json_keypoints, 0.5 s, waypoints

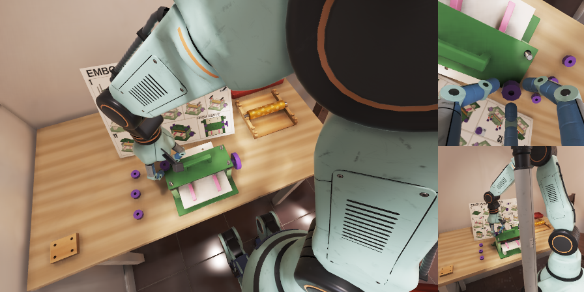R 314 237 135, 0 0 -100, 10 100 0, 37, tips 0 -26 146, 23 13 147, -23 14 147. Base. Head -22 60. Camera 39 185 642, 46 -19 -87, -37 -93 0
{"arm": {"points": [313.6, 236.6, 254.9, 311.1, 208.4, 134.9, 316.7, 265.2, 135.0], "thumb": [0.0, -26.2, 146.4], "index": [22.9, 13.3, 146.5], "middle": [-23.2, 13.5, 146.7]}, "base": [0.0, 0.0, 0.000], "head": [-0.383, 1.048]}

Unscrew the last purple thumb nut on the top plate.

{"arm": {"points": [314.1, 236.2, 250.0, 298.8, 219.8, 129.9, 329.1, 253.5, 130.0], "thumb": [0.0, -20.4, 146.3], "index": [19.2, 11.3, 146.3], "middle": [-18.6, 10.9, 146.4]}, "base": [-0.1, 0.0, 0.000], "head": [-0.382, 1.046]}
